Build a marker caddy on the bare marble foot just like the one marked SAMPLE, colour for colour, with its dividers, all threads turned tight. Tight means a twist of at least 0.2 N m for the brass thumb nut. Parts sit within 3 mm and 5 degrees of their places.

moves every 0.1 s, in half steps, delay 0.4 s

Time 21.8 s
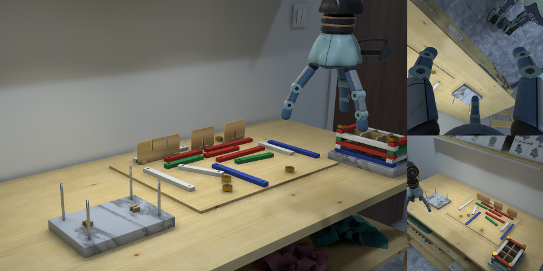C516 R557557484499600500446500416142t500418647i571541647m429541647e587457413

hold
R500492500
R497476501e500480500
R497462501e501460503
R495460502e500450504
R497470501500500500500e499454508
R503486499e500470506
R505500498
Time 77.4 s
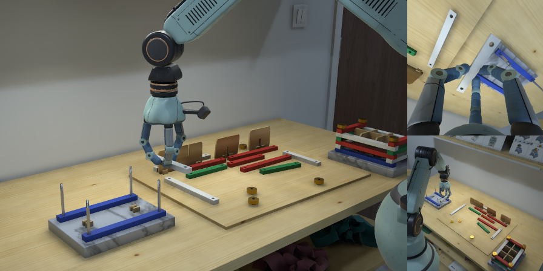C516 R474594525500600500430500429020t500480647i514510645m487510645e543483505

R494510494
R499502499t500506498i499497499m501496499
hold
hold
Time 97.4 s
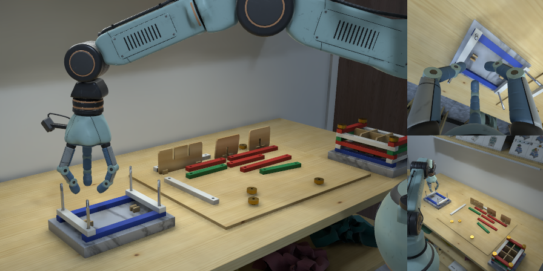C516 R443595502495600498568505573040t500472646i525514647m476514646e527505494

R581502589501466499500
R581504589501466499500
R581504586501466499500
R581504586503466497500
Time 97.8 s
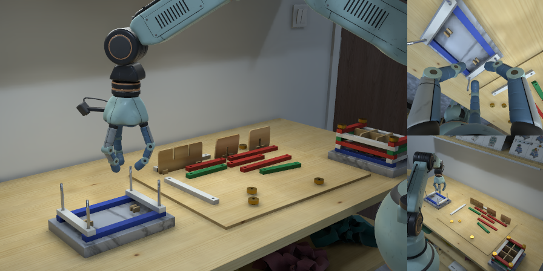C516 R460593520496600498548504587040t500472646i525514647m476514646e537490503

R578506586503468497500
R580506587501468499500
R581504586501466499500
R581504586501466499500
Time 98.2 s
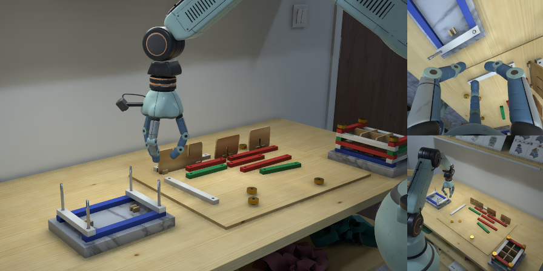C516 R478594539496600498524503597040t500472646i525514647m476514646e546483513

R580504584501468499500
R580504584501468499500
R580504584501466499500
R580506587501466499500
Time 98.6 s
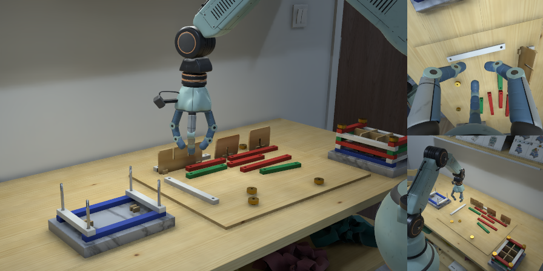C516 R494595556497600498502502600040t500472646i525514647m476514646e552480520

R578506586501468499500
R578508583503468500500
R577512582503468500500
R571518576501470499500
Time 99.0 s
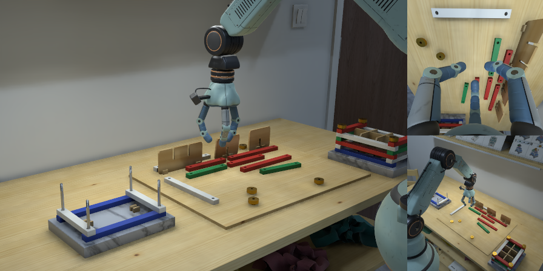C516 R511596575498600498477501597040t500472646i525514647m476514646e561479529

R565528571501472499500
R558536564503476497500
R548548551503480497500
R535558536501486499500
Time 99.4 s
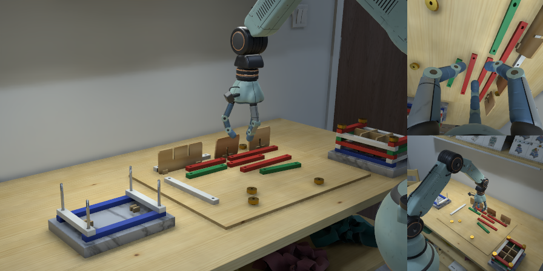C516 R528598593498600499455500589040t500472646i525514647m476514646e568481538

R522558524501492499500
R510550510
R503534503501498501500
R500516500
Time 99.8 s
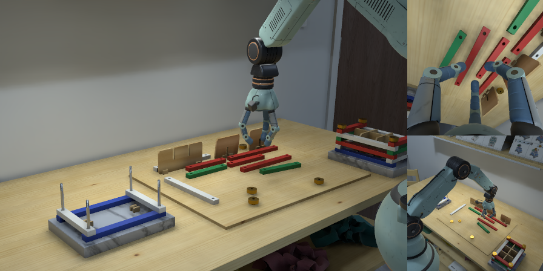C516 R541609606500600499439500579040t500472646i525514647m476514646e573491549

hold
hold
R501502499
R504504496
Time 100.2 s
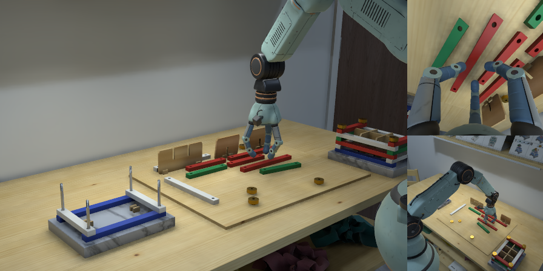C516 R542617608499600500438500578040t500472646i525514647m476514646e572495552

R507504496501502499500
R507504496
R504508496
R503510497
R503510500
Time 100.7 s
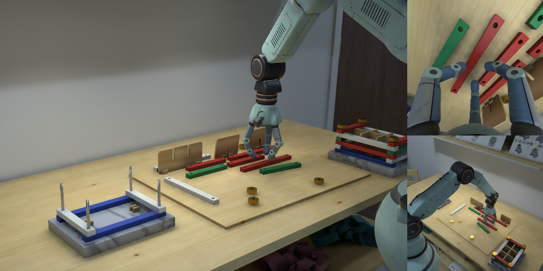C516 R543617607499600500438500578040t500472646i525514647m476514646e572495552

R503510500
R500510500
R499510499
R500510500
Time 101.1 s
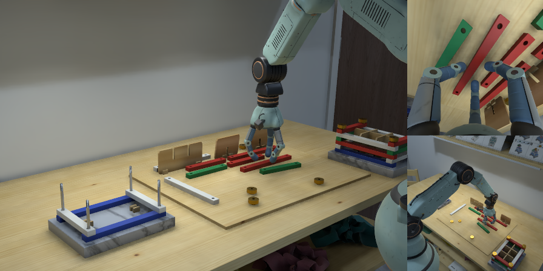C516 R544619607500600501438500579040t500472646i525514647m476514646e572495552

R500510500
R500500500
hold
hold
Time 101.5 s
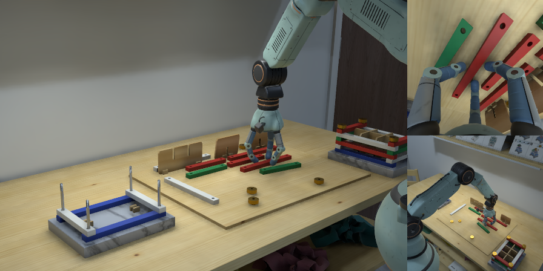C516 R544621607500600501438500579040t500472646i525514647m476514646e572497553

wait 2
Ri499499499
Ri498499499
Rt500511500i489493499m510495500
Ri490494500
Rt500511500i491495500m510495500
Rt500500499i499499499m501499499
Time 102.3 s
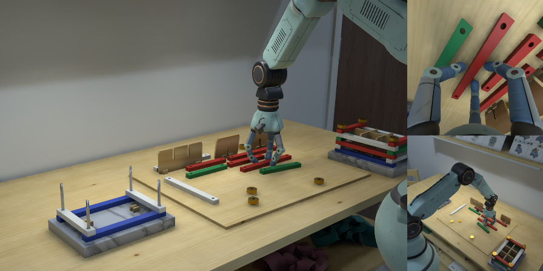C516 R544621607500600501438500579040t500472646i524514647m476514646e572497553

Rt500502498i499498498m500498498
hold
R497486497t500508498i495495498m504495498
R490464493i496495499m504496499
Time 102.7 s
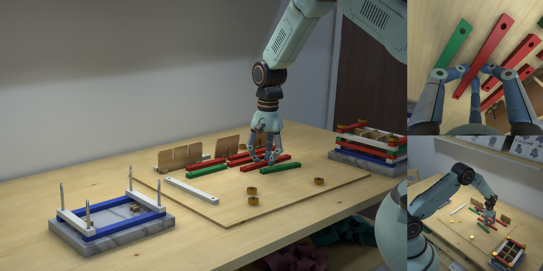C516 R544621607500600501438500579023t500480647i516510647m484511647e572497553

R470448477
R445444456
R425450439499500499500
R416460431
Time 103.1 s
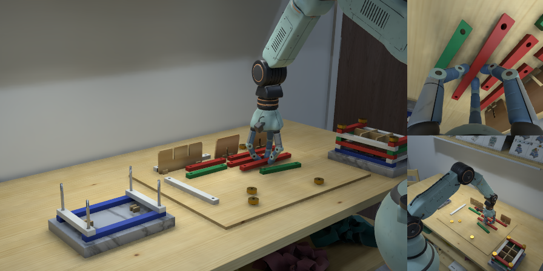C516 R543619606500600501438500579022t500480647i515510646m484510645e572496553

R412466427i498495498m501496499
R409472427499498501500
R409476427
R408478426
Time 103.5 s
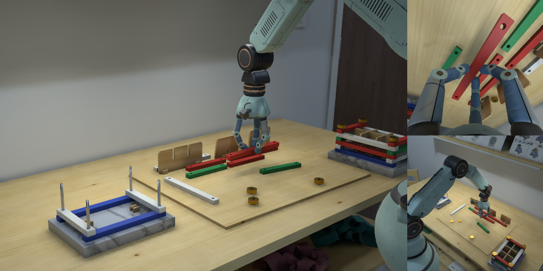C516 R528607594500600501438500579021t500480647i515510646m485510646e566487542

R408478426
R411478426
R411478426500498500500
R409478427
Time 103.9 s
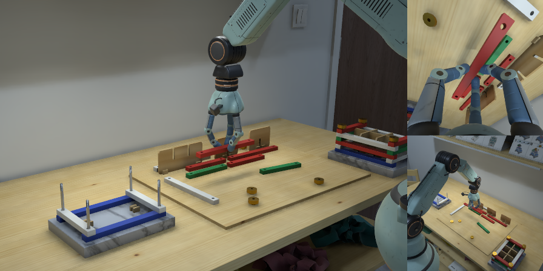C516 R508601577500600500438500578021t500480647i515509646m485510646e558485532

R408478426
R409478424
R411478426
R409480427
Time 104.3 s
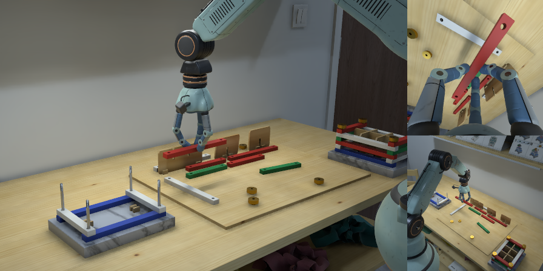C516 R488596561501600501437500578021t500480647i515509646m485510646e549486523

R409480427499498501500
R411480429
R415484430
R418492433
